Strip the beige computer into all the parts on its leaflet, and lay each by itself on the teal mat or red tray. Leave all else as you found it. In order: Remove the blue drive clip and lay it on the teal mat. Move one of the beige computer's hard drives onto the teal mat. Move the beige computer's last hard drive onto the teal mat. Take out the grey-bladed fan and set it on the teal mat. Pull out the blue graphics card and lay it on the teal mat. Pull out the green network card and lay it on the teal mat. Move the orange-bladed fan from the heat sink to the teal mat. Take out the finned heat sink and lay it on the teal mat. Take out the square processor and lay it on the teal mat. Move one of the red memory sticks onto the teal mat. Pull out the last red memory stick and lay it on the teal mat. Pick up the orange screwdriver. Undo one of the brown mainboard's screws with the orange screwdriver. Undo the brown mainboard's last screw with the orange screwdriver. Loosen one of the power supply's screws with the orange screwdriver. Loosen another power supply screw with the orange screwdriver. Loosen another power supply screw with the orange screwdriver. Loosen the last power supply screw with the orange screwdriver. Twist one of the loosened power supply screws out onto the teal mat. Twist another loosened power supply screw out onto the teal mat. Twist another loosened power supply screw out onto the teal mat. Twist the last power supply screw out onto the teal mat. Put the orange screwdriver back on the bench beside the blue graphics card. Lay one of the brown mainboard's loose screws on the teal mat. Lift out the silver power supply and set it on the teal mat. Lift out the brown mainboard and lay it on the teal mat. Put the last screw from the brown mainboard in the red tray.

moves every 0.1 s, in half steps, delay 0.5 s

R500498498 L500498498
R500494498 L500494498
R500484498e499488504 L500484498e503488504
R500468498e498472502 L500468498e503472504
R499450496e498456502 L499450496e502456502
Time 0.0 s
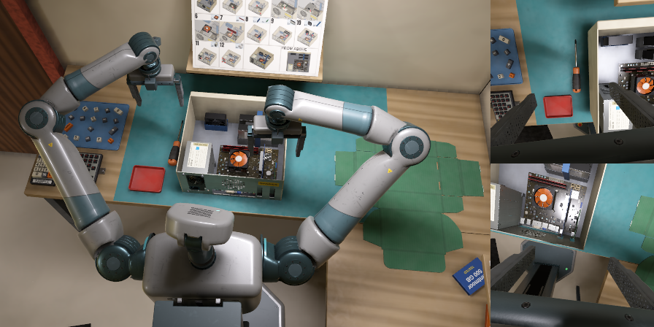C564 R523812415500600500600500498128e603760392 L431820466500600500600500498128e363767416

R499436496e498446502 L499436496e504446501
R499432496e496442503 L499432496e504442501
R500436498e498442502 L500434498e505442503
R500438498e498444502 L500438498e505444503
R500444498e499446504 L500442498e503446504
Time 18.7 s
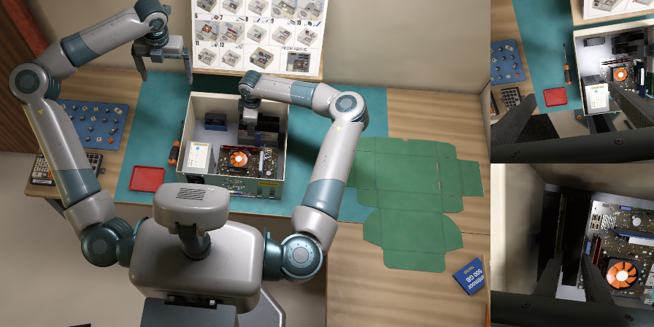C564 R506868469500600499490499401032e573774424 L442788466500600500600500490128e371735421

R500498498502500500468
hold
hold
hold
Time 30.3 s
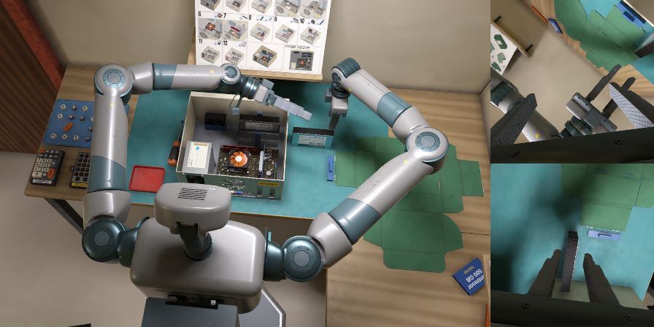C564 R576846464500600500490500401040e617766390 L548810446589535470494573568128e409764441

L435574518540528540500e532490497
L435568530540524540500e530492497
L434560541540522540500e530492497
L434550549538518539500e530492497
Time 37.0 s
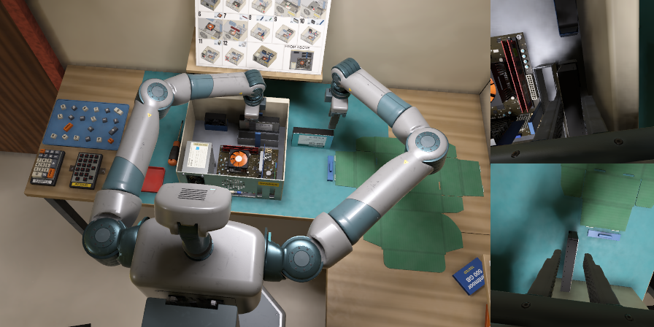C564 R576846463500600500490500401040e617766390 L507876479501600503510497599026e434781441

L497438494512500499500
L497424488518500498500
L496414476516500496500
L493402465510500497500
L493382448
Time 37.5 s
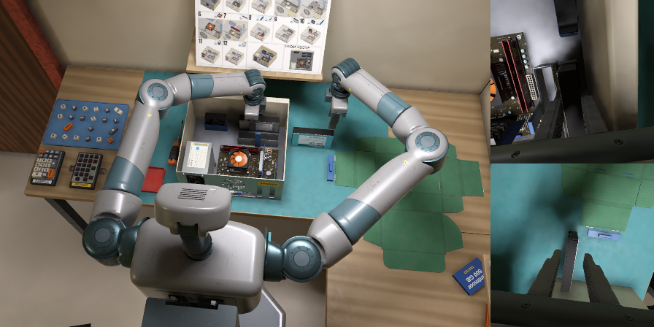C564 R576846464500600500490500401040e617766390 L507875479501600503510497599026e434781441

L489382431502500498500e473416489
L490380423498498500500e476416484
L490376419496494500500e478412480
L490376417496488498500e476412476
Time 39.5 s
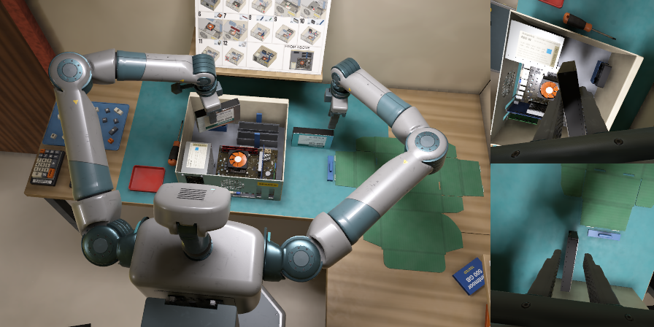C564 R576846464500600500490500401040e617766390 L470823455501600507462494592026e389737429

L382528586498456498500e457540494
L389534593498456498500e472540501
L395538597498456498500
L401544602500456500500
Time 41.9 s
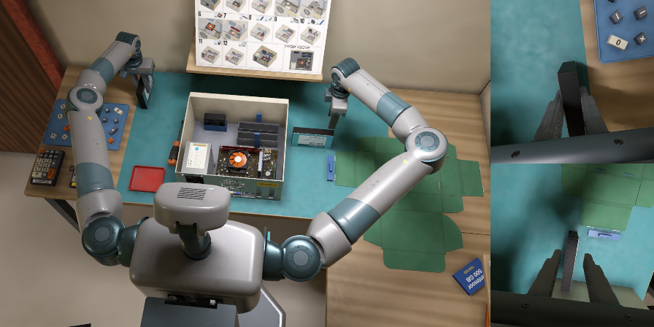C564 R576846464500600500490500401040e617766389 L401875519500600501400500510026e382785438

hold
hold
hold
hold
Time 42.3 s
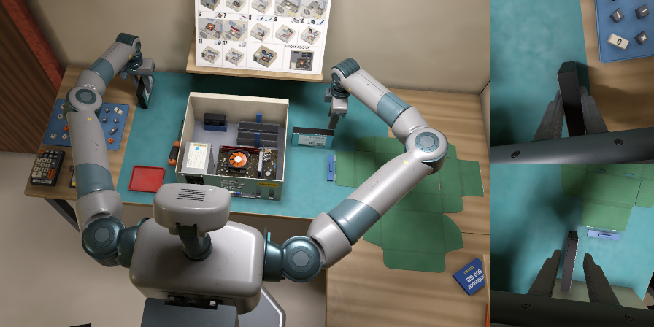C564 R576846463500600500490500401040e617766390 L401876519500600502400500510026e382785438

L500494496
hold
hold
hold
L500498496502500500516
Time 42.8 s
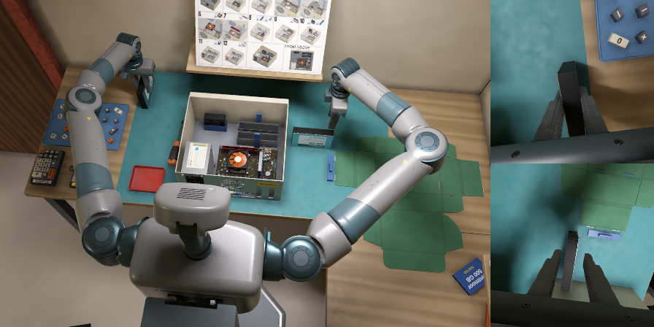C564 R576846464500600500490500401040e617766390 L401876520500600502400500510026e381784438

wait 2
L500500496500500500500
hold
L500498496
hold
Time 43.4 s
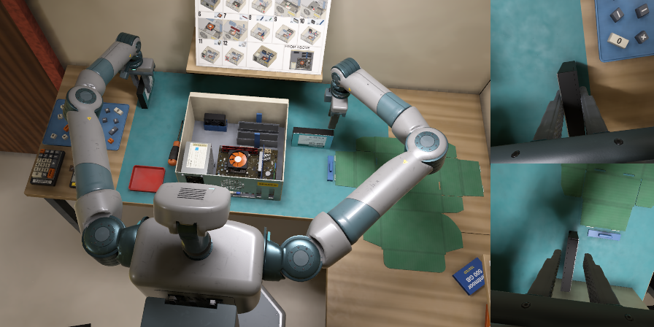C564 R576846464500600500490500401040e617766389 L401876520500600502400500510034e381784438

hold
hold
hold
L499498494498500500500
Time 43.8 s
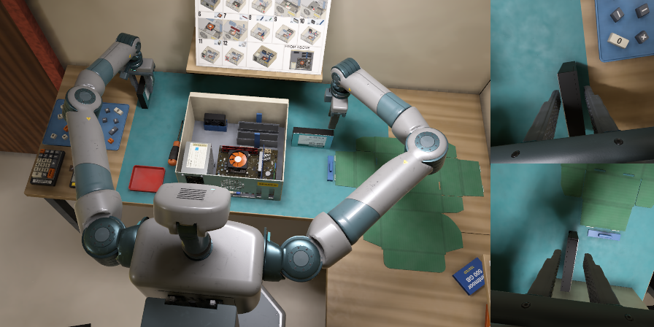C564 R576846464500600500490500401040e617766390 L401876520500600502400500510042e381784438

L501498494496500500500
hold
hold
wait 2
R466494499504484500540 L498478496
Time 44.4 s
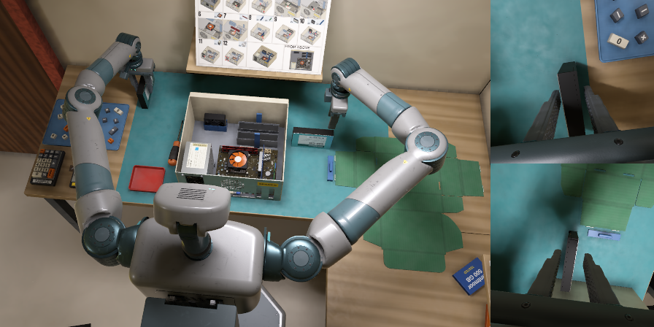C564 R576846464500600500490500401040e617766390 L401876519500600501400500510042e381784438

R432490501508468497540 L497456494
R397482494512448497536 L498434496
R376474486514438495500 L497424494
R364470485516430494500e456476542 L497412494
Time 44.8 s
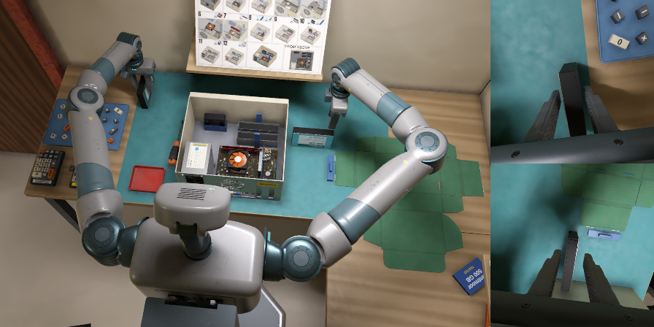C564 R576846464500600500490500401040e617766390 L401876519500600500400500510042e383785438

R358472488515428492500 L497404494
R355476498515428492500 L500402496
R356480506513428491500 L500410496
R355484518513428489500 L500436496
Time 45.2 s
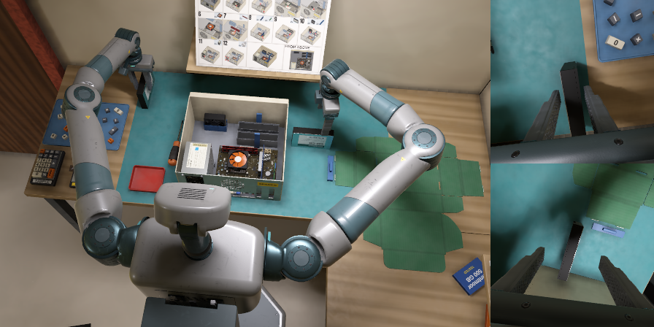C564 R566845464501600504508504400096e615766392 L401869519500600500400500510042e381782438

R356488526515428487500e403484574
R356490532515428487500e395486573 L500486496
R359492540515428485500e390488569
R360496544514430483500e382494568
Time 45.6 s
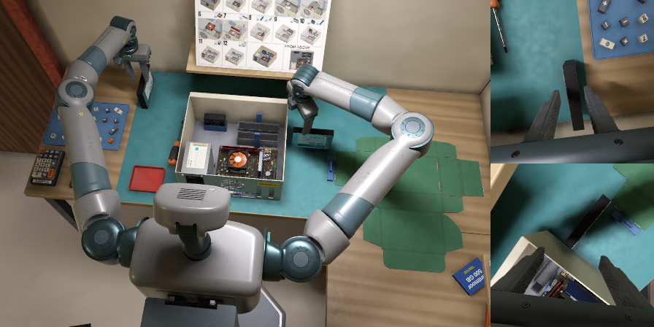C564 R543840463502599513545511411096e608762398 L401855519500600500400500510042e379774437

R362500548514430481500e376498564
R362502552514430481500e373502559
R365504555514434479500
R367508555513448485500
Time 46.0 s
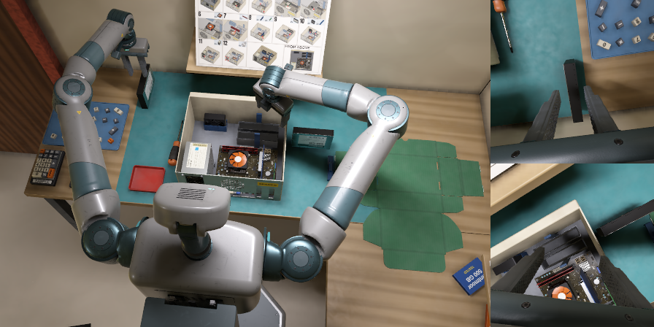C564 R521839467503598521577511437096e594759410 L401849519500600500400500510042e379770436

R369510555509468489500
R380514548506484495500
R399514538
R432512523
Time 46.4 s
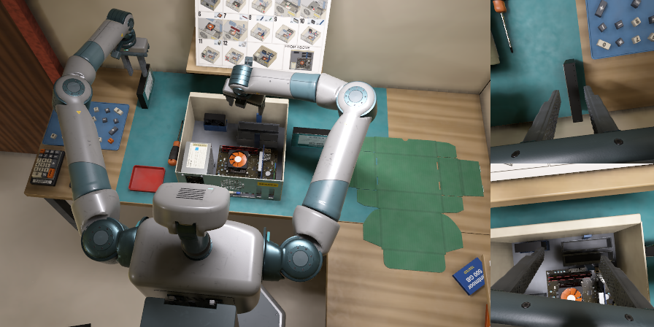C564 R499839475504596529596505471096e575757420 L400849519500600500400500510042e379770436

hold
hold
hold
hold
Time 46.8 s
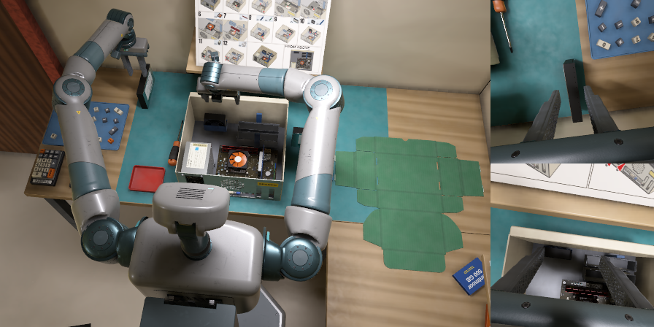C564 R479841484504594533599499490096e554759427 L400849519500600500400500510042e379770436

hold
hold
hold
R504498498
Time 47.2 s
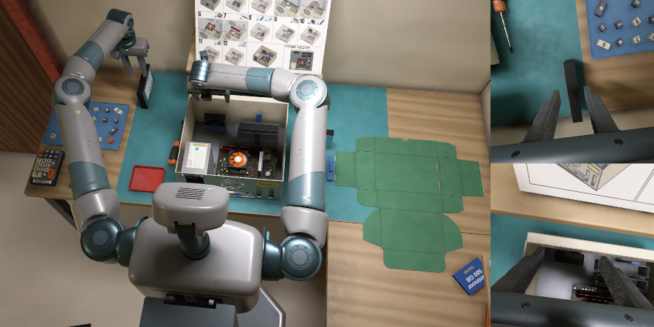C564 R472842486504594534600499490096e546762428 L400849519500600500400500510042e379770436

R506498499 L504496496
hold
hold
hold
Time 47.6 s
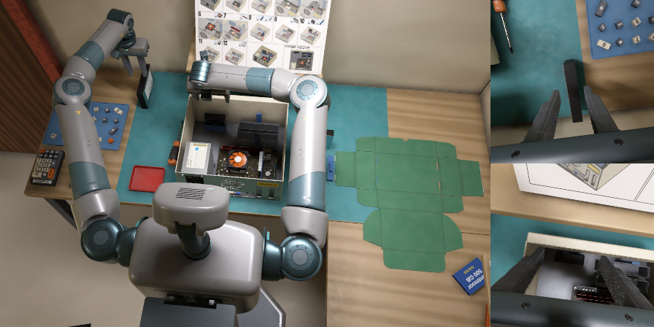C564 R472842487504594534600500490096e545762428 L400849519500600500400500510042e379770436

hold
R502530496
R502566496
R500604496
R500622496
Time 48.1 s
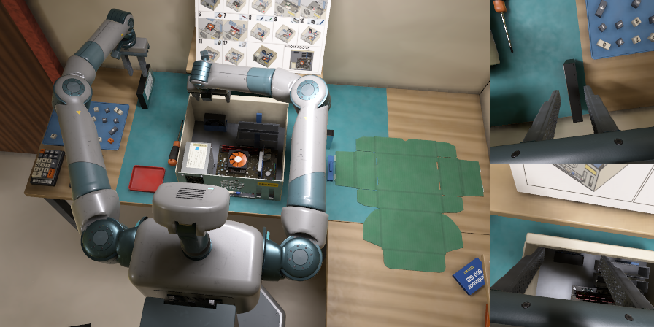C564 R472842487504594534600500490096e546762428 L401849519500600500400500510042e379770436

R500616496
R500598496
R502576496
R502562496
R502556496
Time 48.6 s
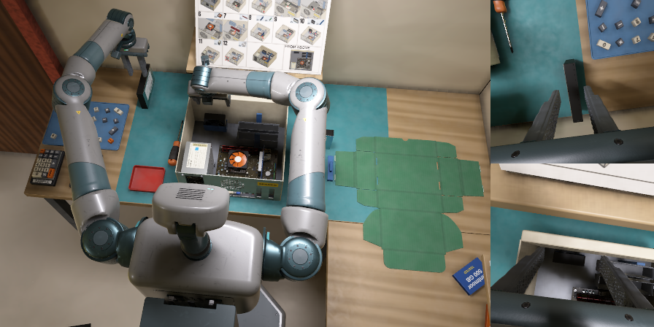C564 R472850487504594534600500490096e545767429 L401849519500600500400500510042e379770436

R502550498
R502536498
L504498496
hold
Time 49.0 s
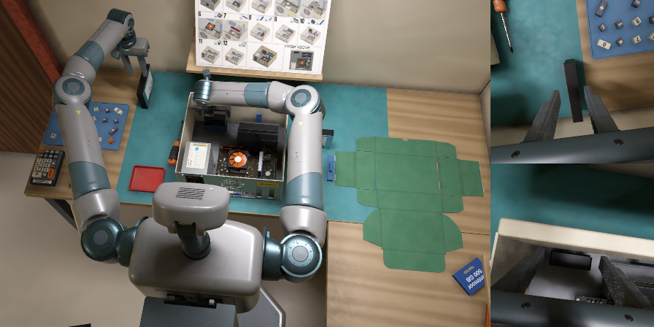C564 R472868487504594534600499490096e544777431 L401849519500600500400500510042e379770436

hold
hold
hold
R502500498500500502460
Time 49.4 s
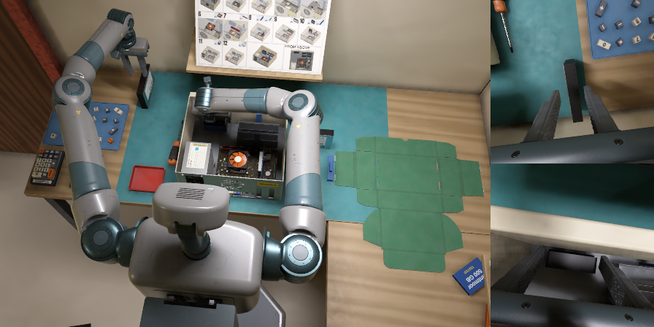C564 R472876487504594534600500490096e543783431 L401849519500600500400500510042e379770436

R502498498500500502460
R502498498500500500460
R502498498500500500490
R502498498500500500490
R502498498500500500490
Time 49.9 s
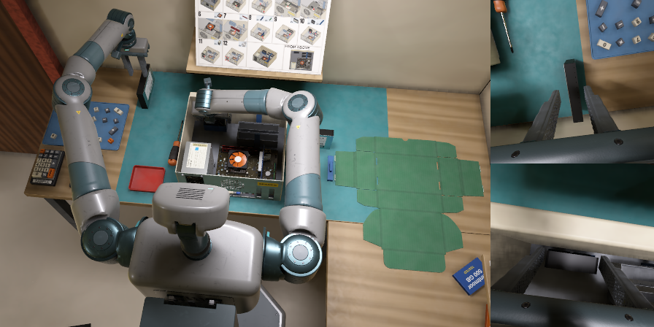C564 R472877486504594534600500490096e543783431 L401849519500600500400500510042e379770436

hold
hold
hold
hold
R502474498
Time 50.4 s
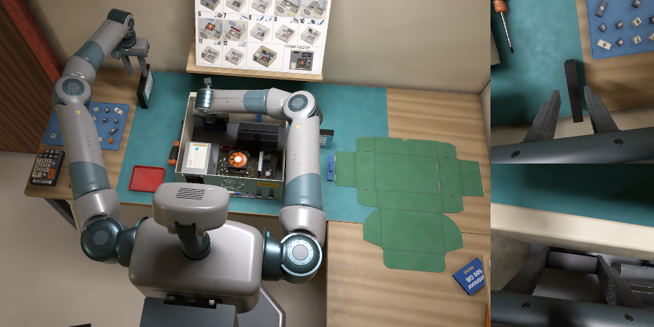C564 R472877487503594534600500490079e543783431 L401849519500600500400500510042e379770436

R502450498
R502428498e506454497
R503422494 L502496496
R515420488
R530420479500502500500
R557414464498514502500
R580408452494526505500
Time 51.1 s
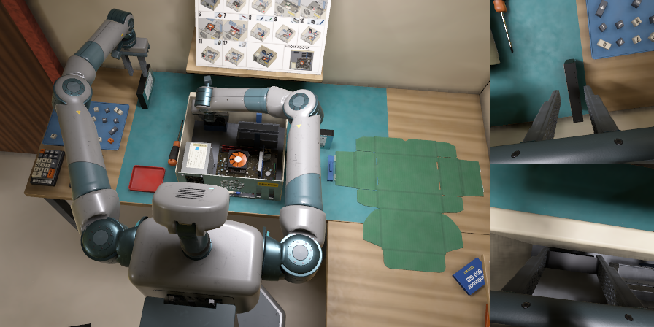C564 R472873487503594534600500490079e543782431 L401849519500600500400500510042e379770436

R603408444492536505500
R617414442492540505500
R627420445492542503500
R634426449492544503500e598450456
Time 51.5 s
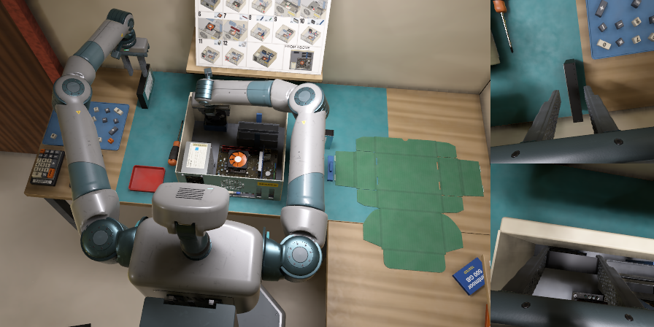C564 R474861485504594534599500490079e546773430 L401849519500600500400500510042e379770436

R638434452492544501500e602456450
R643440458492544501500e601462446
R647446464492544501500e599472444
R652452467494546501500e597478440
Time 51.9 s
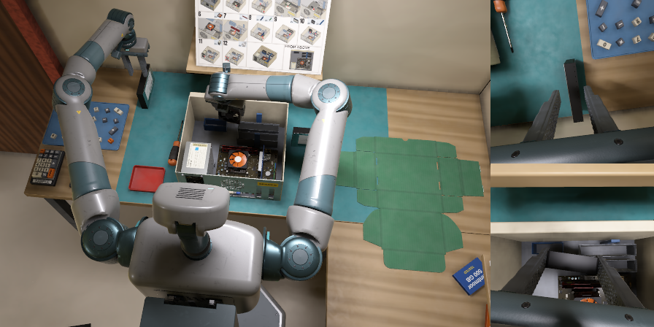C564 R490847477507595531596502472079e560763426 L401849519500600500400500510042e379770436

R654458473494546501500e593488441
R655464479496546500500e589492439
R655468487496544498500e581494440
R656474493498544498500
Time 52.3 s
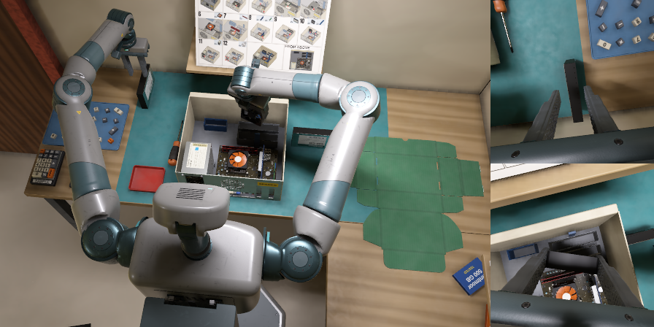C564 R511837470512596525587502450079e576755418 L401849519500600500400500510042e379770436

R656478497498544496500
R657484501498544496500
R656488509500544496500
R656492513500544496500e541512464
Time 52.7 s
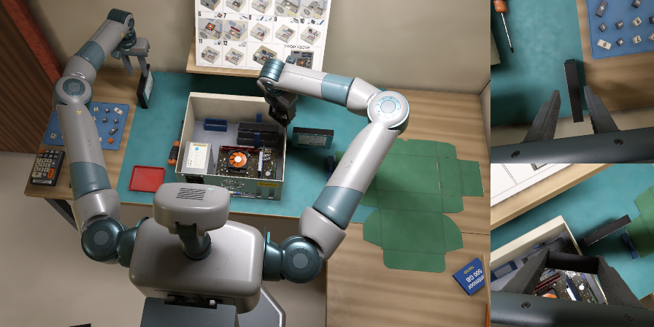C564 R535831466516597519572501430079e592752408 L401849519500600500400500510042e379770436

R654498517499544494500e532512473
R655500521501544494500e522512482
R651504527501544492500
R652508529501542492500
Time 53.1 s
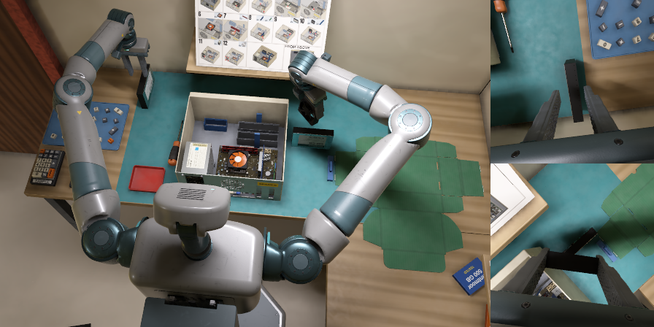C564 R560827466521597513553499415079e604752399 L401849519500600500400500510042e379770436

R650508534503542492500
R650510536503542492500
R650510538505542489500
R646508538505540489500
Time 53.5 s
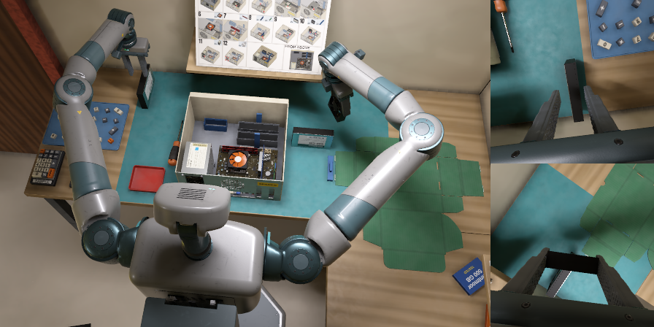C564 R584827470525596507531498405079e611754393 L401849519500600500400500510042e379770436

R634502533503532492500
R615496527503520494500
R578492517
hold
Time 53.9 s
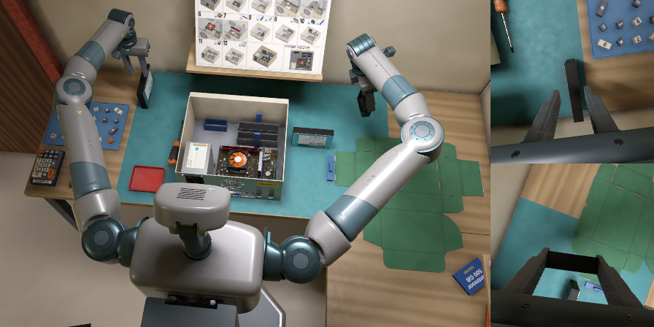C564 R608829475530596500508498400079e612757392 L401849519500600500400500510042e379770436

hold
hold
R498496498
hold
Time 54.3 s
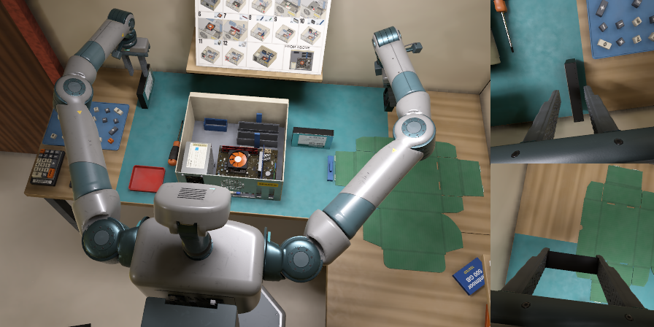C564 R629830481532594496491499400079e610761397 L401849519500600500400500510042e379770436

hold
hold
R496496496
R494496497
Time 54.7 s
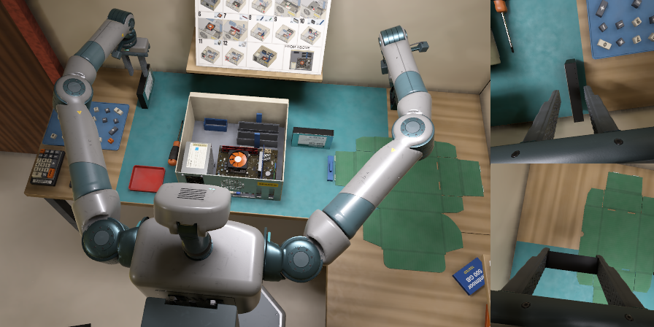C564 R633829481534594497491500400079e609762397 L401849519500600500400500510042e379770436

hold
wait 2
R472492481498494504500e502488496 L501478472500510500500
R444486461497486506500e518482476 L505456443500522500500
R414478440493478511500e530478457 L507436411500534500500
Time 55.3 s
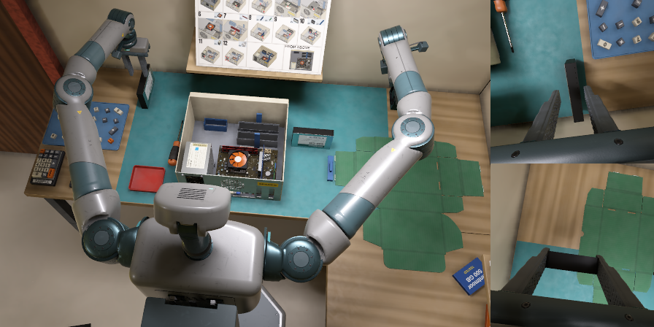C564 R632829481534594497491500400079e609762397 L401849519500600500400500510042e379770436

R396474424491472515500e534480455 L509428387500542498500
R386472419492468517500 L512426374500546498500
R384474419492466517500 L515430370500548498500
R384474419492466517500 L519434370498550500500e428452439
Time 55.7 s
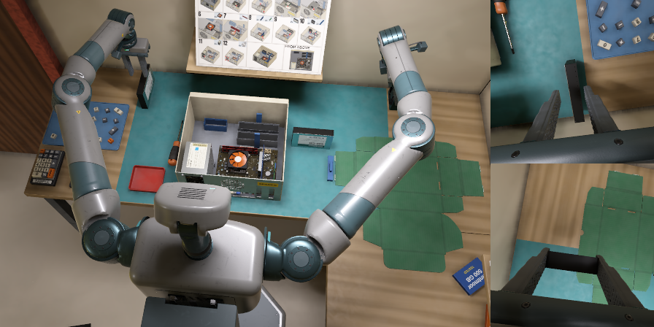C564 R630829481533594497492500400079e609761397 L401848518500600500401500512042e379769436

R382474419492466519500 L521436367498550500500e438456442
R381474417492466519500 L523438365498550500500e444460443
R381474417494466519500 L525442363498548500500
R381472417494466517500 L527444363498544500500
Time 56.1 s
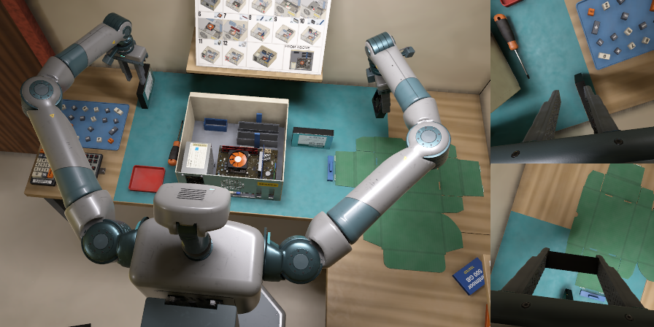C564 R615826470527596498507496400079e615757389 L403837501500600501406500534042e364759427

R381472417496466517500e506486483 L529448363498538500500
R382472419496466517500e505486485 L531450362496528500500
R382474419496466518500e501486490 L533452364
R382474419498464518500e499488494 L530456375
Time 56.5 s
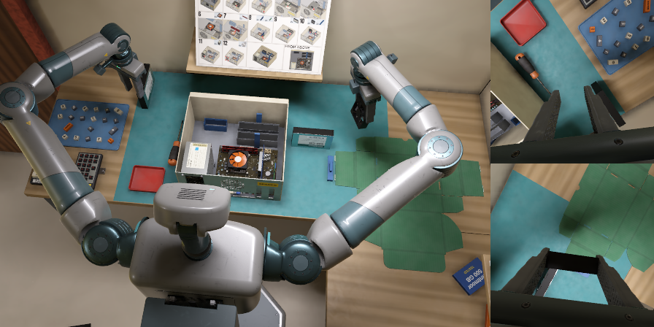C564 R596822458518598499526494404079e620755381 L407827481500600501418499558042e352751417

R384474419498466516500e496490500 L526462393
R394476426497472514500e494486503 L517474426498500498500
R411480436499480510500
R440486458499488508500
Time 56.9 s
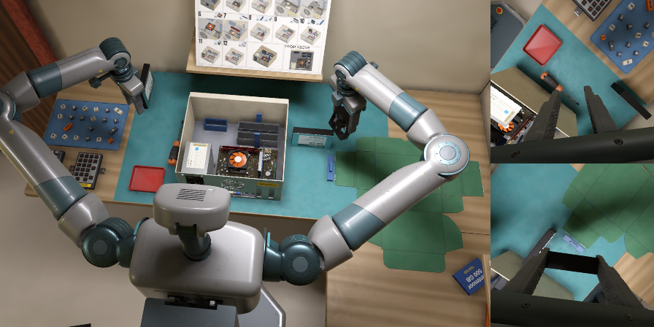C564 R578818445510599500544495410079e622753377 L411819460500600502431499572042e344747408

hold
R485496489
L502498496
hold
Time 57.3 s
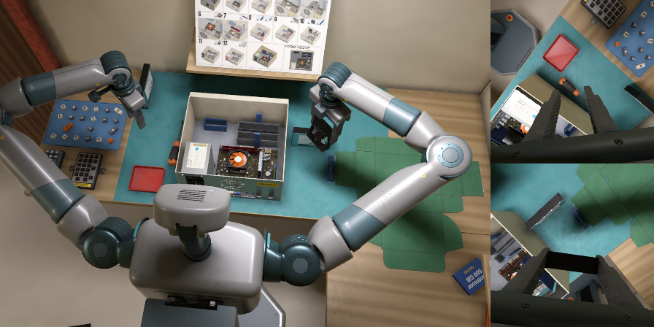C564 R560814434502600501559499419079e622751376 L415814444500600501432499574042e341743403

hold
B501500500
B508500500
B520501500
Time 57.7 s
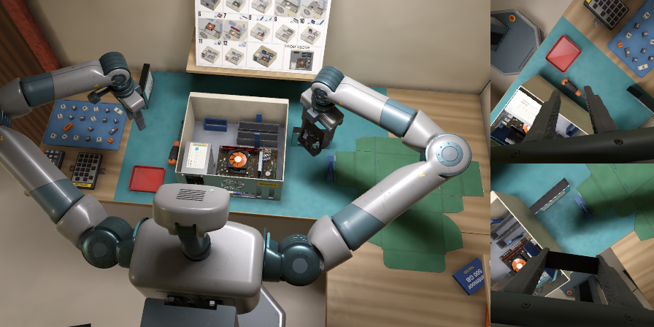C564 R555813430500600500562500422079e621750377 L415814443501600500432500574042e340743402

B531501499
B538501499
B539502499
B534502500
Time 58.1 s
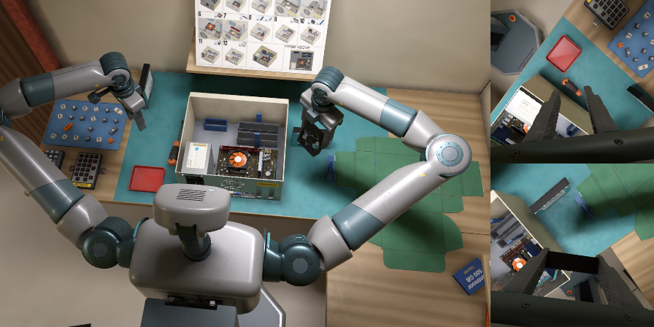C564 R554813430500600500562500422079e621750377 L416813443501600500432500574042e340743402

B522501500
hold
R500492484
hold
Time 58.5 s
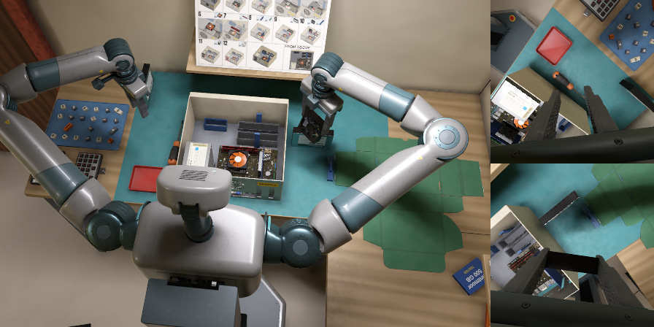C564 R556814444500600500562500422079e622750389 L417814458501600500432500574042e342743414

hold
hold
hold
hold
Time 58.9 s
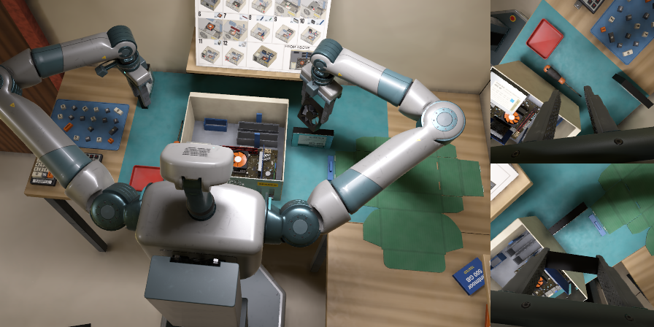C564 R556813452500600500562500422079e623750398 L417814465501600500432501574042e342743424

hold
hold
hold
hold
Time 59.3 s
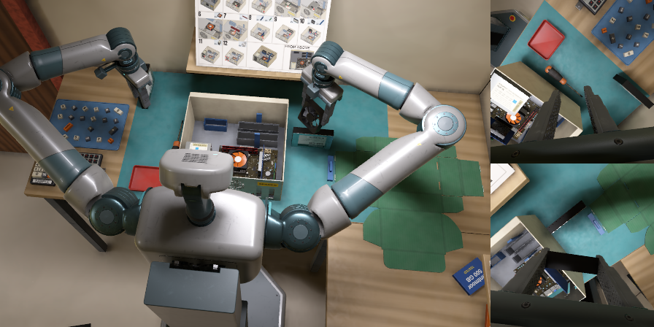C564 R556813451500600500562500422079e623750398 L417814465501600500432500574042e342743424

hold
R524518516500502500500
R549538529500504498500
R579560546499512494500
